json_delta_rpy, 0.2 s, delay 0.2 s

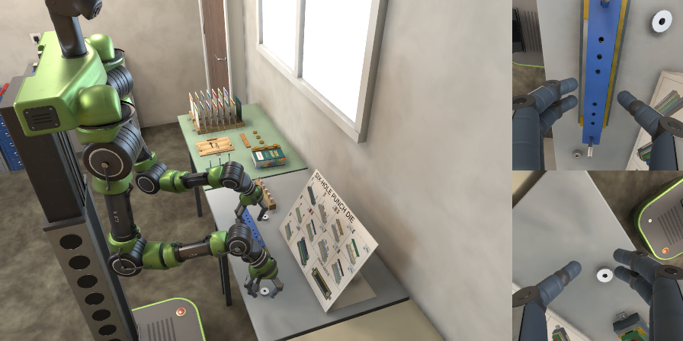R 422 -357 891, 0 0 -100, -85 52 0, 38, tips 0 -28 145, 12 27 146, -12 27 146. L 482 -45 923, -3 0 -100, 100 0 -3, 46, tips 0 32 145, 12 -31 146, -12 -31 147. Base. Camera 167 -1119 1935, 25 78 -57, 95 -32 -2

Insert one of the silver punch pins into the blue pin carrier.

{"left": {"position": {"x": 32.0, "y": 33.6, "z": -0.6}, "rotation": {"roll": 0.1, "pitch": -0.2, "yaw": 0.9}, "grip": 0.35}}
